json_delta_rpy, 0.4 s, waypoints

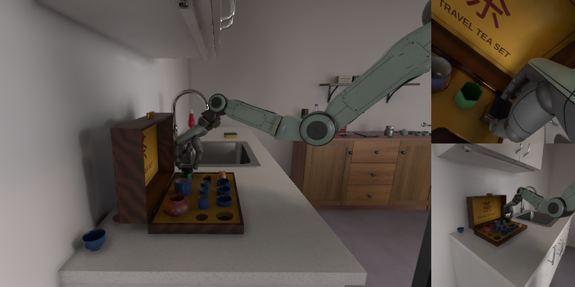R 760 -230 74, 1 0 -100, 100 2 1, 23, tips 19 26 148, 20 84 150, 8 54 76, -13 51 68. Base. Camera 627 582 354, 3 -97 -23, -100 -3 0

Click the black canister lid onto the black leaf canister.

{"arm": {"position": {"x": -1.4, "y": 0.3, "z": -3.2}, "rotation": {"roll": 0.1, "pitch": 0.2, "yaw": 0.0}, "grip": 0.23, "thumb": {"thumb_x": -0.2, "thumb_y": -3.9, "thumb_z": -0.1}, "index": {"index_x": -0.4, "index_y": 3.2, "index_z": -0.2}, "middle": {"middle_x": -0.5, "middle_y": -0.2, "middle_z": 0.3}, "ring": {"ring_x": 0.1, "ring_y": -0.8, "ring_z": 0.5}}, "base": {"forward": -0.1, "left": 0.0, "turn_left": 0.0}}
